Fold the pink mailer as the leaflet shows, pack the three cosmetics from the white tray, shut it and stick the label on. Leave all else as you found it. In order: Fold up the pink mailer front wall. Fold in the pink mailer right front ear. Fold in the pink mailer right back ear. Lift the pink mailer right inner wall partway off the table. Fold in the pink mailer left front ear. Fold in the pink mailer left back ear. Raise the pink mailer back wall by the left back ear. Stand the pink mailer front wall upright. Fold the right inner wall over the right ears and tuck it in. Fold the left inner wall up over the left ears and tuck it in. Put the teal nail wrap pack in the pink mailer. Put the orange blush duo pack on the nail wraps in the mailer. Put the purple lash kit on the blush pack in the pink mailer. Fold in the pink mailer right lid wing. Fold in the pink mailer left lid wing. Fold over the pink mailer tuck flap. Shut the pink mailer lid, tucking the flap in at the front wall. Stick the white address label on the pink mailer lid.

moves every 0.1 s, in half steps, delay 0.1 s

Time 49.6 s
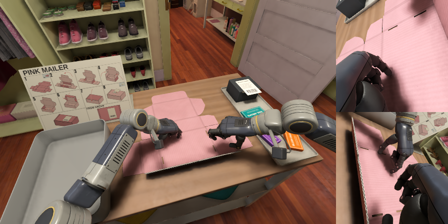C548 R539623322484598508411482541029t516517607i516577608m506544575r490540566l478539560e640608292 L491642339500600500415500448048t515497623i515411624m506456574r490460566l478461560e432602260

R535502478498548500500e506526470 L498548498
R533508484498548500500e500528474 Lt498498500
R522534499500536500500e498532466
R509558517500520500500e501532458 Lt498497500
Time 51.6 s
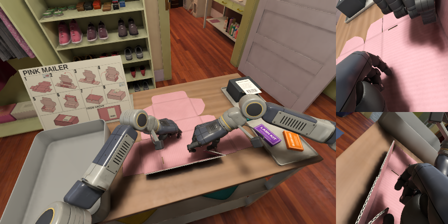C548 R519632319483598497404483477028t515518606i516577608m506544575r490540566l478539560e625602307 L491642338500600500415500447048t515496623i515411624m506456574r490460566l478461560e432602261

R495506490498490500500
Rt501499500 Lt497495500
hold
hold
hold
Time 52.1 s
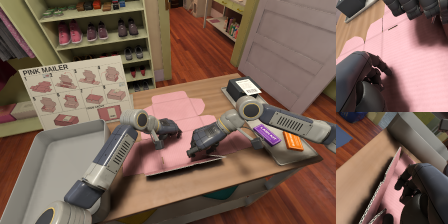C548 R519633316483598495406482471028t516517607i516577608m506544575r490540566l478539560e623603308 L491642338500600500415500447048t515496623i515411624m506456574r490460566l478461560e432602261

hold
R500504508
R497506510
Lt497494501i501498501
R498504506
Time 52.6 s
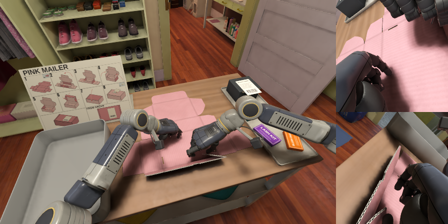C548 R519633317483598495406483471028t516517607i516577608m506544575r490540566l478539560e622603308 L491642338500600500415500447048t515497623i515411624m506456574r490460566l478461560e432602261

hold
hold
R504500500500504500500
R510496501500508500500t500499500
R522488525500516500500 Lt498492500i501496500
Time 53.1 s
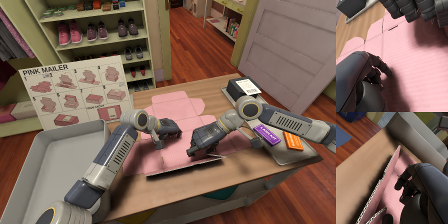C548 R519633317483598496405483473028t516517607i516577608m506544575r490540566l478539560e624603307 L492642339500600501415500447048t515498624i515412624m506456574r490460566l478461560e432602261

R535480554500522500500e533486492
R552484567500518500500e537486488 L496548498498502500500i501496500
R562492568498508500500e533492484 Lt498492501
R553500577t500501500e514492495 Li501497501
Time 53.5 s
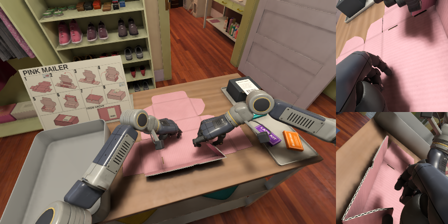C548 R527630326483598498403482485029t516516607i516577608m506544575r490540566l478539560e629601305 L491642338500600500415500447048t515496623i515411624m506456574r490460566l478461560e432602261

R538508591500502498500
R530518596500504496500
R528524594500504494500
R528528592500502494500e475482522
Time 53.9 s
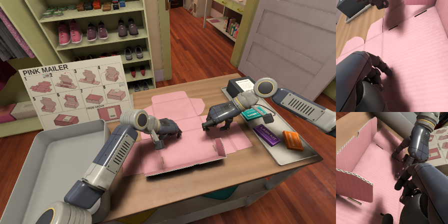C548 R538631346484599498402484487028t516517607i516577608m506544575r490540566l478539560e628599307 L491642339500600501415500447048t515497624i515411624m506456574r490460566l478461560e432602261

R527534590500502494500e471482522
R521542581500502494500e463488522
R516546569500502494500e461494520 Lt498491501
R507548547e469502512 Li500495500
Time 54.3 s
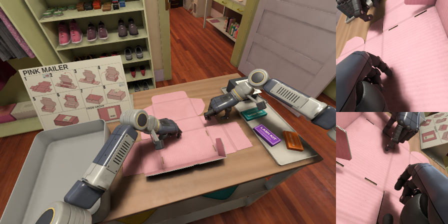C548 R543637362487599498402487488028t516517607i516577608m506544575r490540566l478539560e623596311 L491642339500600501415500447048t515497624i515411624m506456574r490460566l478461560e432602260

R501544524
R496534508502500498500
R494520504 Lt498491500
R486510499 Li500495499
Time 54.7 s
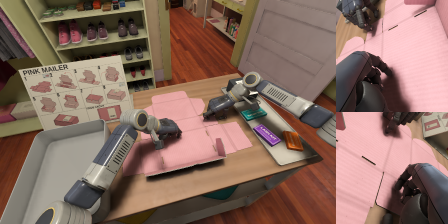C548 R544646368489599499401489489028t516517607i516577608m506544575r490540566l478539560e617597312 L491642339500600500415500447048t515497624i515411624m506456574r490460566l478461560e432602261

R478508499
R474508498t500499500
R476508499
R482506499
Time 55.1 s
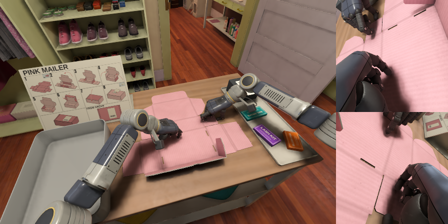C548 R541646367490599500401490489029t516516607i516577608m506544575r490540566l478539560e616598313 L491642338499600500415499447048t515496623i515410623m506456574r490460566l478461560e432602261

R484506499t499502499
R486500499t499503499 Li501496501
R486492499498500502500t499504499
R482478501498500504500 Lt499490501
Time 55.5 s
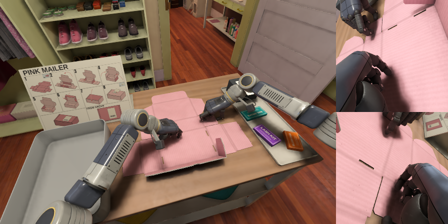C548 R540646367490599500401490489031t516514608i516577608m506544575r490540566l478539560e615597313 L491642338499600500415500447048t515497623i515411623m506456574r490460566l478461560e432602261

R474464498t499505498
R460454494498500506500t499506497e493480510
R444450491t499507496 Li501494501
R425460485498498504500t499508496
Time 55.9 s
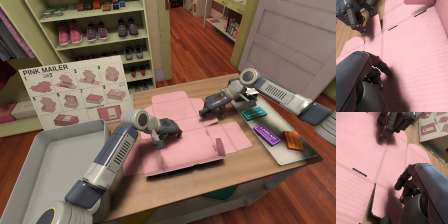C548 R539639367488599499401488490033t517513609i516577608m506544575r490540566l478539560e616595314 L492642339500600501415500447048t515498624i515412624m506456574r490460566l478461560e432602261

R411480483t498508496
R409512486498498502500t498506497 Lt499489500i501493500
R420536495e451508507 Lt499490500
R436550500t499497501e456510503 Lt499491500
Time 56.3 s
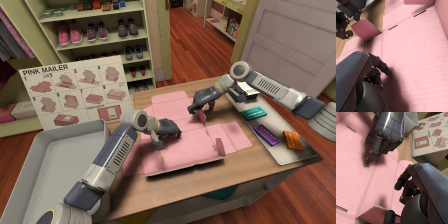C548 R521632363487599499401487489022t515523604i516577608m506544575r490540566l478539560e605592318 L491642338500600501415500447046t515494623i515409624m506456574r490460566l478461560e432602260

R446546497t500497501
R462546498t500496501 Li500497500
R476540502t500496501
R490526503t500496501 L502548500i500498500
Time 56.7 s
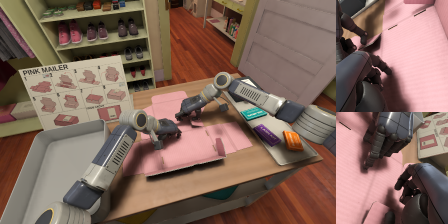C548 R511641362486599498402486489026t515520605i516577608m506544575r490540566l478539560e597595317 L491642338500600500415500447047t515494623i515409624m506456574r490460566l478461560e432602260

hold
hold
Rt501498500 Li500498500
R500504504
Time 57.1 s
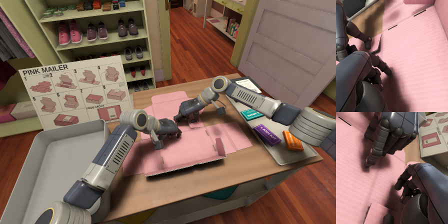C548 R510643362486599499402486489028t515517607i516577608m506544575r490540566l478539560e597595317 L491642338500600500415500447047t515495623i515410624m506456574r490460566l478461560e432602261

hold
R504494504t501499500
R512474503 Li500498500
R530456504
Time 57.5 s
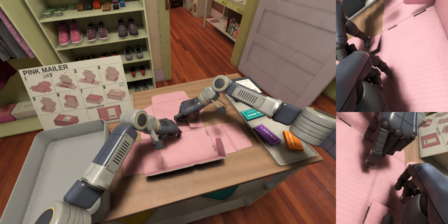C548 R511640362486599499402486489029t516516607i516577608m506544575r490540566l478539560e599594317 L491642338500600500415500447047t515496623i515410624m506456574r490460566l478461560e432602261

R552448509 Li500499500
R568444510500498500500t500501500e556478499
R576444509e560476498
R580456497498496500500e563486490 Li500499501
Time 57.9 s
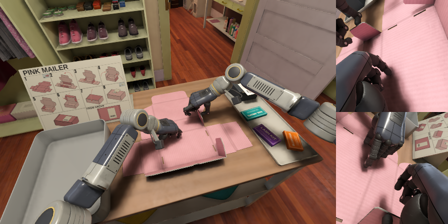C548 R525627363486599500402486488029t516517607i516577608m506544575r490540566l478539560e611590317 L491642338499600500415500447048t515496623i515410623m506456574r490460566l478461560e432602261

R587478481498494500500e569502480
R590494471498492500500e574512470
R592502468498490500500e570514466 Li501499501
R590512469498490500500e565520460 Lt499489500
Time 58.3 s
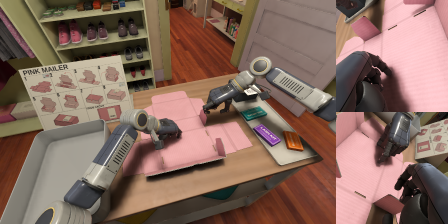C548 R542624358486599499402486484028t516517607i516577608m506544575r490540566l478539560e623591313 L491642338500600500415500447047t515496623i515410624m506456574r490460566l478461560e432602261

R586524469e561524456
R584534471e557528451
R584542471498498498500e551530447
R570554476e539532450
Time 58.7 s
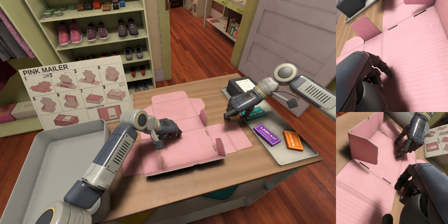C548 R561629351486599498403486480028t516517607i516577608m506544575r490540566l478539560e637596303 L491642338500600500415500447047t515496623i515410624m506456574r490460566l478461560e432602261

R543568485e523532459
R521570491
R504558498
R498542502
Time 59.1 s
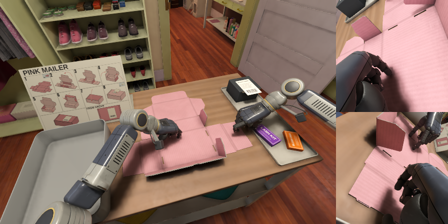C548 R570643346486599498403486480028t516517607i516577608m506544575r490540566l478539560e642604293 L491642338500600500415500447047t515496623i515410624m506456574r490460566l478461560e432602261

R494528504
R490530503 Lt499489500
R480528501 Li501500501
R474526500t500501499 Li501501501
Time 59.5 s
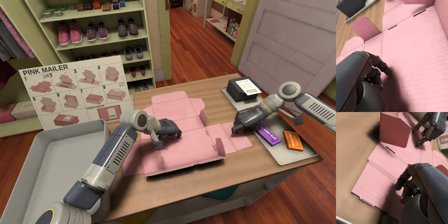C548 R569644346489599499403489480029t516516607i516577608m506544575r490540566l478539560e641604294 L491642338500600501415500447047t515495623i515410624m506456574r490460566l478461560e432602261

R476518501
R480508501
R482508499
R484504501t499503499 Lt499488500
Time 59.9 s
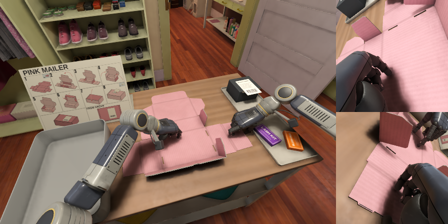C548 R566646346488599498403488480031t517515607i516577608m506544575r490540566l478539560e640606294 L491642338500600501415500447048t515496623i515411624m506456574r490460566l478461560e432602260

R484498501t499504499
R484492501t498504499e502494504
R484486499t498505498e502490506
R480476499t497506497e500490506
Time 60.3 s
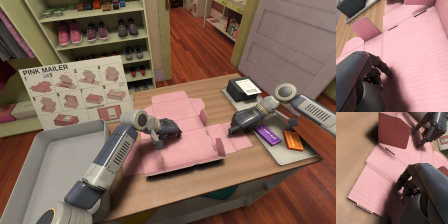C548 R566645346487599498403487480032t517514608i516577608m506544575r490540566l478539560e640605294 L491642339500600501415500447048t515497623i515411624m506456574r490460566l478461560e432602260

R476468499e500488508 Li501499500
R470462496t497507496e497486514
R462456496t497508496e495482518 Li501498500
R454450495t497508495e491480521
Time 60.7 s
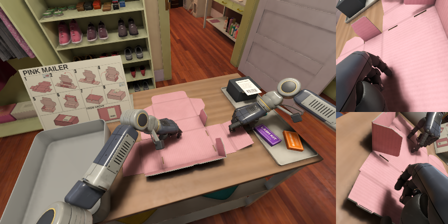C548 R565638345487599498403487481031t517514608i516577608m506544575r490540566l478539560e641603296 L491642339500600501415500447048t515497624i515411624m506456574r490460566l478461560e432602260

R446448493t497508496e487480523
R440450492e484476527
R442446494t500498501
R440450492t502495502
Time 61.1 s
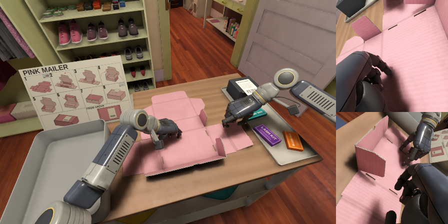C548 R554626343487599498403486480022t514523604i516577608m506544575r490540566l478539560e638598301 L491642338500600500415500447047t515495623i515410624m506456574r490460566l478461560e432602261

R433460490t502495502 Li501500501
R423470487e464480532
R419478487e460480532
R419488489e456484529 Li501500501
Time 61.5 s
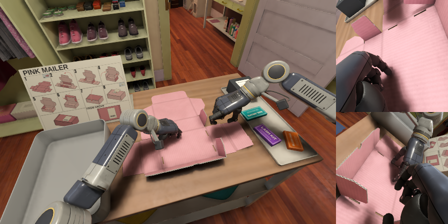C548 R537616339487599497403486480028t516518606i516577608m506544575r490540566l478539560e629591310 L491642338500600500415500447047t515496623i515410624m506456574r490460566l478461560e432602261

R421496489e452488527
R429500490t500499500e457492521 Li501501501
R442504492e467496514
R464506498500500502500 Li500501501
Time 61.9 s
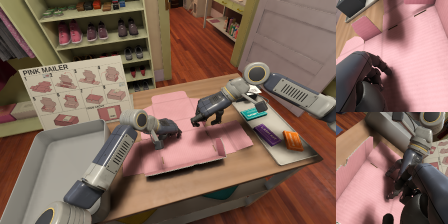C548 R521616336487599497403486480028t516517606i516577608m506544575r490540566l478539560e620589315 L491642338500600500415500447047t515496623i515410624m506456574r490460566l478461560e432602261

R486504501
hold
hold
R500504506
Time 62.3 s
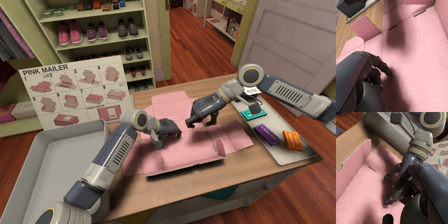C548 R520616336486599498403486480028t516517607i516577608m506544575r490540566l478539560e618589315 L491642338500600501415500447047t515496623i515410624m506456574r490460566l478461560e432602260

R509506509
R527508510
R551512513
R573514519e550512475 Li501501500
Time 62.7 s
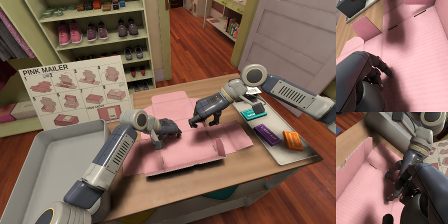C548 R526617337486599498403486480028t516517607i516577608m506544575r490540566l478539560e623591313 L491642338500600501415500447047t515496623i515410624m506456574r490460566l478461560e432602261

R587516521e558512468
R593518522e556514463
R593520524e550516463
R593520524e544516463
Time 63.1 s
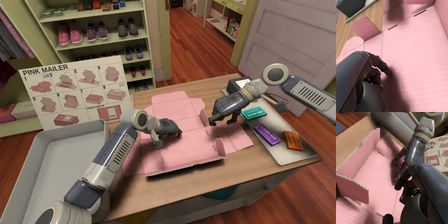C548 R546620341485599498403485480028t516517607i516577608m506544575r490540566l478539560e635594305 L491642338500600500415500447047t515496623i515410624m506456574r490460566l478461560e432602261

R593520522e542510465
R591518522e538506466
R579532519e528510470
R559558518500500496500
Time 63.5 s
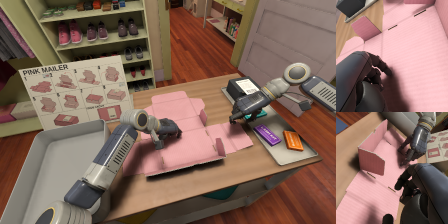C548 R565625345485599498403485480028t516517607i516577608m506544575r490540566l478539560e643597297 L491642339500600500415500447047t515496623i515410624m506456574r490460566l478461560e432602261

R535576512500500492500
R515582509500500492500
R504576506e495524490
R498560504500500496500 Li500502501
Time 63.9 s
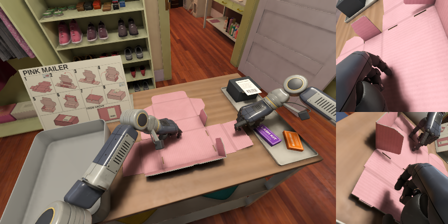C548 R571639346489599498403489480028t516517607i516577608m506544575r490540566l478539560e643602294 L491642339500600500415500447048t515496623i515411624m506456574r490460566l478461560e432602261

R496542504
R494526504
R490526501
R482526501 Li501502501
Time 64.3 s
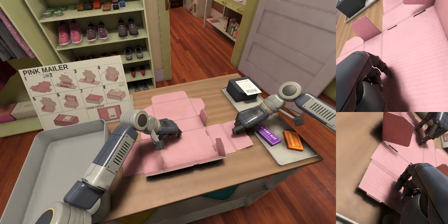C548 R570644346492600500402492480029t515516607i516577608m506544575r490540566l478539560e642604294 L491642338500600501415500447047t514496623i514410624m506456574r490460566l478461560e432602261

R476524501t501501500
R478520501
R482506501 Li501502501
R484506499498500504500
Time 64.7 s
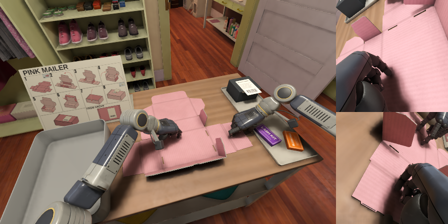C548 R567646345492600499402492480029t516516607i516576608m506544575r490540566l478539560e641605294 L491642338500600501415500447047t515496623i515411624m506456574r490460566l478461560e432602261

R486502501
R488498501t500502499 Li502501501
R488490501t500503499
R488484499
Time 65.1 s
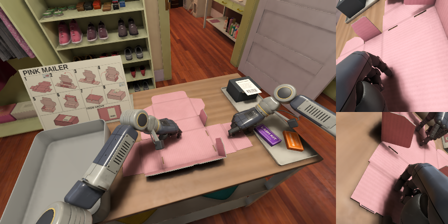C548 R567645345491600499402491480030t517515608i516576608m506544575r490540566l478539560e640605294 L491642339500600501415500447048t515497623i515411624m506456574r490460566l478461560e432602260

R486484499t499504498
hold
Rt499505498
Li501500501
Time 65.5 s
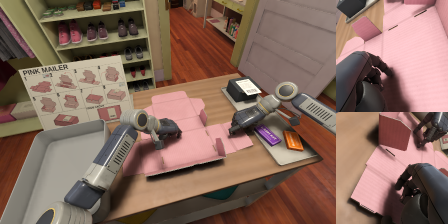C548 R566643345491600499402491480030t516515608i516576608m506544575r490540566l478539560e641604294 L491642339500600501415500447048t515497623i515411624m506456574r490460566l478461560e432602260

Rt499505497
R484492499
R480478499498498504500t499506497e502488508
R474464496498498506500
R468456496
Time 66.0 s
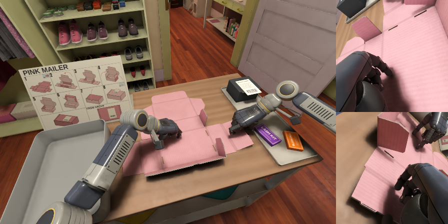C548 R566640345489599498403489480028t516517606i516576608m506544575r490540566l478539560e641602296 L491642339500600501415501447048t515497623i515411624m506456574r490460566l478461560e432602260

R460452496498500504500t499503498 Li501499500
R454448493498500504500
R450446493t499500500e488474525
R444444493500500502500e484470529
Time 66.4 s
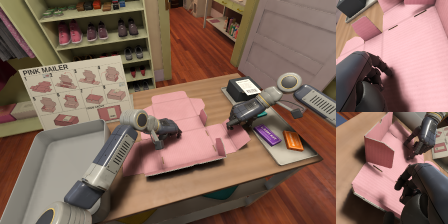C548 R558629343487599498403487480024t516521605i516576608m506544575r490540566l478539560e639598300 L491642339500600500415500447047t515496623i515411624m506456574r490460566l478461560e432602261

R436450492t500498500e478472531
R427460489t500498500
R419470487t500498500
R417478487t500498500
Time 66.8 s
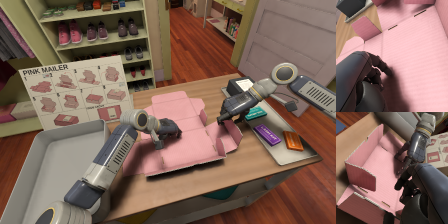C548 R546619341486599498403486480026t516519606i516576608m506544575r490540566l478539560e635594305 L491642338500600500415500447047t515496623i515411624m506456574r490460566l478461560e432602261

R417486487e454484531
R419496489e454484529
R427502489t500499500e456490523
R440506492e465496516
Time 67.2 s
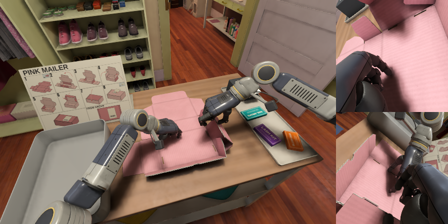C548 R527615336487599498403486480028t516518606i516576608m506544575r490540566l478539560e622590313 L491642338500600500415500447047t515496623i515410624m506456574r490460566l478461560e432602261

R462506498t500499500
Rt500499500 Li500501501
R496504504
hold
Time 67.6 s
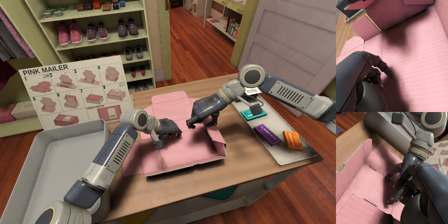C548 R520616335487599498403486480028t516517607i516577608m506544575r490540566l478539560e619589315 L491642338500600500415500447047t515496623i515410624m506456574r490460566l478461560e432602261

hold
Rt501500501i500501502
Rt503496508i500507510m500501511r500499505l501500501
Rt500488515i501518516m499510532r499502527l502497513
Rt496478515i503523513m498539546r497528551l499509538
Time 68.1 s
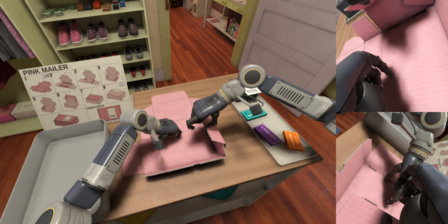C548 R520616335486599498403486480038t518512615i516586619m506544588r490538574l480538563e619590315 L491642338500600500415500447047t515496623i515411624m506456574r490460566l478461560e432602261

Rt493477508i505517506m498559537r498555550l493541547
Rt498485502m499544519r498563527l491565528
R500504506t501492500i502505500m500525503r500536506l493551507
Rt505495500m500511500r500518498l499526494
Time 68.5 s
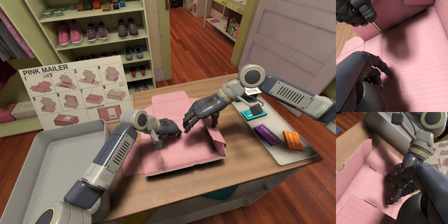C548 R520616335486599498403486480096t513489623i521604625m504599626r487599623l471594607e619589315 L491642338500600500415500447047t515496623i515410624m506456574r490460566l478461560e432602261

Rt503497499r500508499l501510495 Li501501501
R500496504t501506502i500493502m500500499r500496499l501499501 Lt500493496i500507490
R502480504t500515504i500492503m500495500 Lt501489489i501512484
R504458506498498502500 L500538498t501488484i501512485
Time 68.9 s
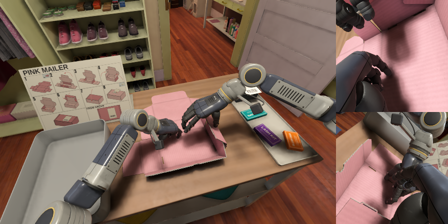C548 R521613335486599498403486480096t515490624i521600626m504602625r488599622l472599605e619588315 L490643338497600499415497447042t515495620i515419616m506456574r490460566l478461560e432601261

R506436506 L504516492t500490489i500502493
R500442500500498498500t500505501r500499500e493458512 L505478484502498492500t500495493i500501498
R487480491502500492500i500499500 L503434476504496494500t500492500i501507498m500500499r500500499l500500499
R475524484503500488500t500503500i500499500m500499500r500501500l500501500 L502418468506490494500t501482496i503517493m500500497r500500497l500500497e479476479
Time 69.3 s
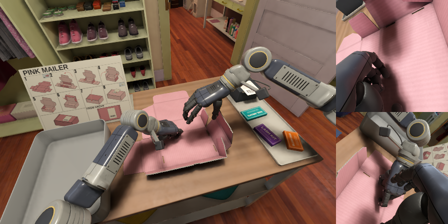C548 R520604337487599497403487479084t515500626i521598627m504600626r488597622l472597606e618583317 L491641337499600499415499447030t515484608i516423608m506456574r490460566l478461560e431602260

R471562488503500488500t500504500i500498500r500501500 L500428468509480491500t501500499i500499500m500501500r500501500l501500500e478486465
R476584495503500490500t500497499i500500499m500500499 L498440468511470489500r500500501
R488592497502500492500t500514501i500493501m500494500 L496448464511464487500t500510500m500500502l500500502
R494594496502500494500t500494499i500502499m499502500e490536493 L499456450511464487500i499494501l500500501
